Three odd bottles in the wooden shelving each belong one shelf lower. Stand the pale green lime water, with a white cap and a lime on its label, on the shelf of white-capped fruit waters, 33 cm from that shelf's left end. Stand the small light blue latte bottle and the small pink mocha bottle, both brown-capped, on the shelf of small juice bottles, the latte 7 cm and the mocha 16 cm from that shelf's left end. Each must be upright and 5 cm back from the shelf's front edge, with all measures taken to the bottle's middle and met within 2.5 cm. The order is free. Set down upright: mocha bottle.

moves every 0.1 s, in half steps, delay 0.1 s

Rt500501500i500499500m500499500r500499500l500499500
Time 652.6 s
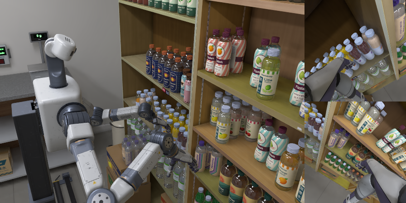C526 R528694489500600500590500544096t515488623i521606624m504606625r487607622l472604602e456672416 L511732618500600500410500456096t515512623i521394624m504394625r487393622l472396602e409702624

R504494498503502500500t500505502i500497501r500496500l500497501 L499490499
R511484497507504498500t500524504i500487503m500491500l500498501 L500476497
R521466495515508498500t500502501i500498501m500497500l500497502 L500450494503502500500
R532448492521510498500m500499500 L498426490506502500500
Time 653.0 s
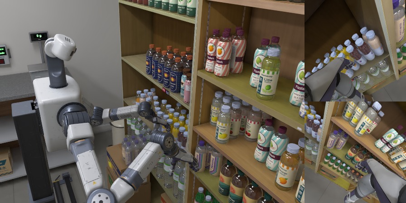C526 R530691488501600505591497542082t515502626i521597627m504600625r488603622l472602604e456672417 L511727618500600501410500456096t515512623i521394624m504394625r487393622l472396602e410701625

R541432489528514499500l500500501 L497406486507502498500
R548422487532518497500 L498392485507502498500
R550418487537518496500l500501499 L497384486506502500500
R550418487537518496500 L497384486506502500500
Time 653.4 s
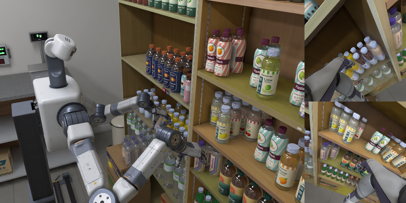C526 R539676487504597526595488530095t515492624i521602625m504602625r488603622l472600605e460673419 L510707615501600505410503457096t515512623i521394624m504394625r487393622l472396602e416696626

R550418487537518496500 L495384485507502501500e550448514
R550420487534520496500 L497386483507502501500e551432528
R550420487534520496500 L497384486506502500500e550428525
R549418488537518496500 L497384486506502500500e550420525
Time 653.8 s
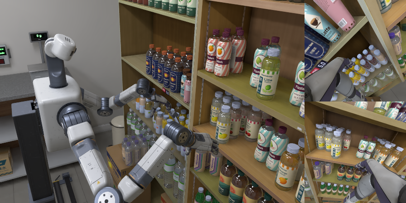C526 R548662485509589545597482516095t515492624i521602625m504602625r488603622l473598605e463672421 L509687612501600509409505459096t515512623i521394624m504394625r487393622l472396602e424687629

R549420488537518496500 L497384483506502500500e550416519
R549420488537518496500 L497382486508502500500e546404521
R550420487535520497500 L498382485507502498500e540396521
R549420488534520496500 L497384486506502500500e533386523
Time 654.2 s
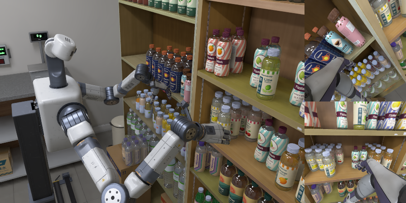C526 R558645484518575564597478499095t515492624i521602625m504602625r488603622l473598605e469670423 L509663610502599514409508460096t515512623i521394624m504394625r487393622l472396602e433671633

R549420488535520494500 L495384485506502500500e526378522
R548420490535518494500 L497384486506502500500e518368519
R549422491537518496500 L497382486507502498500e508362518
R549422491537520496500 L497384486507502498500e500358508
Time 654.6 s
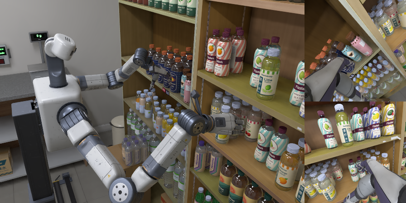C526 R568628482528557577596478481095t515492624i521602625m504602625r488603622l473598605e475666427 L508640607503598518408510462096t515512623i521394624m504394625r487393622l472396602e439647638

R551420490537520496500 L495388485506502500500e492370503
R548418490535520497500 L495398487504502498500e487384496
R549420491537518496500 L495420490504502498500e484406494
R549422491537518496500 L497444494e483428495
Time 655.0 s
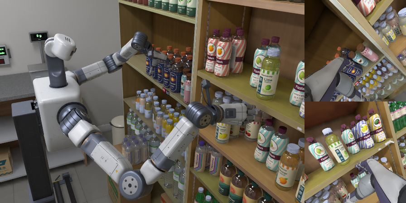C526 R579612481540536584592484464096t515492624i521602625m504602625r488603622l473598605e483662433 L507619604503597523408512463096t515512623i521394624m504394625r487393622l472396602e438621639

R549422494537520496500 L500470497e487454496
R549422494535520497500 L503488500e494484500
R548426495534518496500 Le499498501
R542432496530516495500
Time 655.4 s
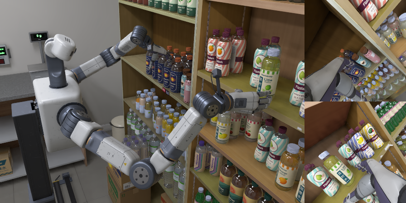C526 R589595480551514585586493450096t515492624i521602625m504602625r488603622l473598605e492658442 L507613604504597523408512464096t515512623i521394624m504394625r487393622l472396602e435611638

R532448497524514498500
R523462496517510499500
R511480497510506498500
R504492498
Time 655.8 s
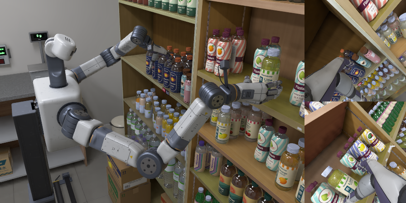C526 R595585479558501582582500442096t515492624i521602625m504602625r488603622l473598605e497653450 L507613604504597523408512464096t515512623i521394624m504394625r487393622l472396602e435611638

hold
R501500499 L500500500
hold
R501500501t500505500i500497500m500495500r500495500l500494503
R508500512
